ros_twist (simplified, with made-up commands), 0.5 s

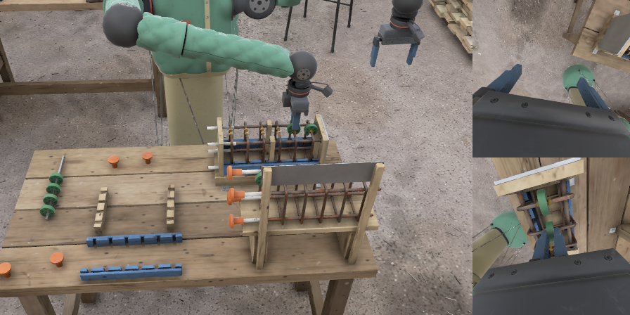R 668 283 193, 0 0 -100, 100 -5 0, 11. L 555 606 329, 0 0 -100, 0 -100 0, 110. Base. Camera 1837 -66 1154, -73 10 -68, 13 99 2

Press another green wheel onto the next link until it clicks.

right_twist: {linear: {x: 0.000, y: 0.009, z: -0.032}, angular: {x: 0.00, y: 0.00, z: 0.00}}
right_gripper: {position: 0.000}
left_twist: {linear: {x: -0.001, y: 0.000, z: 0.001}, angular: {x: 0.00, y: 0.00, z: 0.00}}
left_gripper: {position: 0.110}
cmd_vel: {linear: {x: 0.000, y: 0.000}, angular: {z: 0.000}}
